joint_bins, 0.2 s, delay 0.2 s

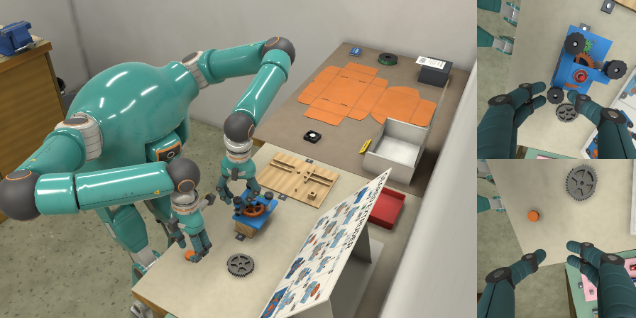R joints 123 81 -87 112 109 -87 59, 461 -242 979, -1 0 -100, 100 -6 -1, 29, tips 0 -24 145, 12 22 146, -12 23 146. L joints 137 39 -95 95 -64 77 102, 445 -31 972, 0 0 -100, 92 38 0, 30, tips 0 24 146, 12 -23 147, -12 -23 147. Torso joints 410. Base. Camera 937 -683 1783, -46 62 -64, 80 61 1

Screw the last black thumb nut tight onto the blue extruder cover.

128 128 128 128 128 128 128 60 128 128 128 128 128 128 128 128 128 135 127 119 129 135 121 196 62 128 128 128 128 128 128 128 128 128 128 128 128 128
